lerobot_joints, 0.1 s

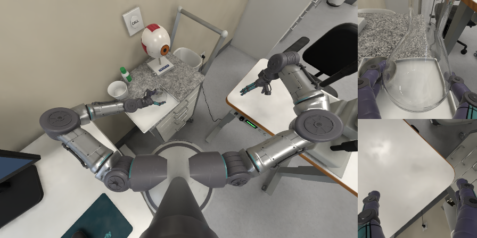R joints 150 53 29 80 -58 -89 -82, 339 -359 159, 0 0 -100, 0 100 0, 83, tips 0 -50 96, 8 49 97, -8 49 97. L joints 124 50 37 121 -34 5 44, 377 84 82, 51 -72 -48, -81 -58 0, 63, tips 0 37 96, 8 -37 97, -8 -37 97. Torso joints 179. Camera 36 -2 631, 36 -2 -93, -4 -100 0
{"right_j1.pos": 149.7, "right_j2.pos": 53.4, "right_j3.pos": 29.1, "right_j4.pos": 80.0, "right_j5.pos": -58.3, "right_j6.pos": -89.2, "right_j7.pos": -81.6, "right_grip.pos": 100, "right_thumb_x.pos": 0.0, "right_thumb_y.pos": -49.8, "right_thumb_z.pos": 96.1, "right_index_x.pos": 7.6, "right_index_y.pos": 49.0, "right_index_z.pos": 96.9, "right_middle_x.pos": -7.6, "right_middle_y.pos": 49.0, "right_middle_z.pos": 96.9, "left_j1.pos": 124.3, "left_j2.pos": 49.5, "left_j3.pos": 37.3, "left_j4.pos": 120.9, "left_j5.pos": -33.9, "left_j6.pos": 5.3, "left_j7.pos": 43.7, "left_grip.pos": 76, "left_thumb_x.pos": 0.0, "left_thumb_y.pos": 37.4, "left_thumb_z.pos": 96.3, "left_index_x.pos": 7.6, "left_index_y.pos": -36.8, "left_index_z.pos": 97.0, "left_middle_x.pos": -7.6, "left_middle_y.pos": -36.8, "left_middle_z.pos": 96.8, "t1.pos": 178.5}

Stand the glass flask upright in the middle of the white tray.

{"right_j1.pos": 149.7, "right_j2.pos": 53.5, "right_j3.pos": 29.1, "right_j4.pos": 80.1, "right_j5.pos": -58.4, "right_j6.pos": -89.2, "right_j7.pos": -81.6, "right_grip.pos": 100, "right_thumb_x.pos": 0.0, "right_thumb_y.pos": -49.8, "right_thumb_z.pos": 96.1, "right_index_x.pos": 7.6, "right_index_y.pos": 49.0, "right_index_z.pos": 96.9, "right_middle_x.pos": -7.6, "right_middle_y.pos": 49.0, "right_middle_z.pos": 96.9, "left_j1.pos": 118.4, "left_j2.pos": 62.0, "left_j3.pos": 42.0, "left_j4.pos": 120.9, "left_j5.pos": -39.8, "left_j6.pos": -4.2, "left_j7.pos": 38.2, "left_grip.pos": 58, "left_thumb_x.pos": 0.0, "left_thumb_y.pos": 15.9, "left_thumb_z.pos": 94.7, "left_index_x.pos": 7.6, "left_index_y.pos": -19.3, "left_index_z.pos": 96.4, "left_middle_x.pos": -7.6, "left_middle_y.pos": -19.4, "left_middle_z.pos": 96.2, "t1.pos": 178.5}
